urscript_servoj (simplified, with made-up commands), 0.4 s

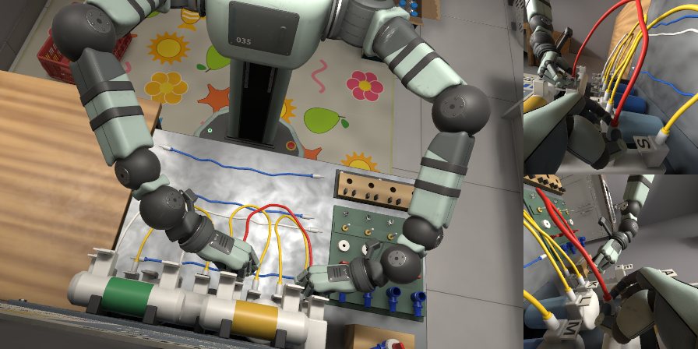R joints 116 13 45 73 -7 -24 -93, 645 48 248, 42 26 -87, -3 96 27, 2, tips 15 29 89, 15 49 91, 5 37 53, -9 36 47. L joints 111 36 28 69 -26 -40 -105, 646 193 169, 44 -25 -86, 5 97 -26, 2, tips 16 -28 90, 15 -48 92, 6 -38 52, -8 -37 47. Torso joints 725. Base. Camera 752 38 956, -41 2 -91, -16 98 10
right: servoj([2.0238, 0.2276, 0.7868, 1.2695, -0.1251, -0.4129, -1.6198])
right: rq_move(250)
right: set_thumb([0.015, 0.029, 0.089])
right: set_index([0.015, 0.049, 0.091])
right: set_middle([0.005, 0.037, 0.053])
right: set_ring([-0.009, 0.036, 0.047])
left: servoj([1.9308, 0.6256, 0.4858, 1.2038, -0.4609, -0.6977, -1.8376])
left: rq_move(249)
left: set_thumb([0.016, -0.028, 0.090])
left: set_index([0.015, -0.048, 0.092])
left: set_middle([0.006, -0.038, 0.052])
left: set_ring([-0.008, -0.037, 0.047])
set_torso([0.725])
set_base([0.000, 0.000, 0.0000])

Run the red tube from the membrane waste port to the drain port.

right: servoj([2.0223, 0.2270, 0.7869, 1.2656, -0.1243, -0.4150, -1.6191])
right: rq_move(248)
right: set_thumb([0.015, 0.028, 0.089])
right: set_index([0.015, 0.050, 0.091])
right: set_middle([0.005, 0.038, 0.053])
left: servoj([1.9285, 0.6252, 0.4871, 1.1975, -0.4598, -0.6996, -1.8363])
left: rq_move(247)
left: set_thumb([0.015, -0.027, 0.090])
left: set_index([0.016, -0.049, 0.092])
